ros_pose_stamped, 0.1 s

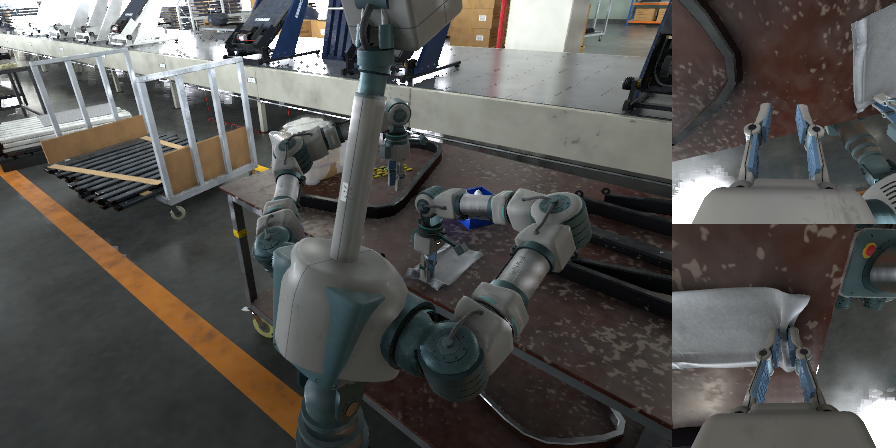R 429 72 817, -1 -1 -100, -100 -6 1, 11. L 565 302 973, 0 0 -100, -34 -94 0, 32. Base. Camera -382 -488 1522, 58 66 -49, 73 -68 -5
right_pose: {position: {x: 0.4289, y: 0.0720, z: 0.8170}, orientation: {x: 0.730, y: -0.684, z: -0.002, w: 0.007}}
right_gripper: {position: 0.0107}
left_pose: {position: {x: 0.5652, y: 0.3018, z: 0.9731}, orientation: {x: 0.985, y: -0.170, z: 0.002, w: 0.002}}
left_gripper: {position: 0.0321}
base: {forward: 0.0000, left: 0.0000, turn_left: 0.000}

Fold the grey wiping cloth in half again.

right_pose: {position: {x: 0.4339, y: 0.0717, z: 0.8135}, orientation: {x: 0.730, y: -0.684, z: -0.002, w: 0.007}}
right_gripper: {position: 0.0058}
left_pose: {position: {x: 0.5657, y: 0.3018, z: 0.9731}, orientation: {x: 0.985, y: -0.170, z: 0.001, w: 0.002}}
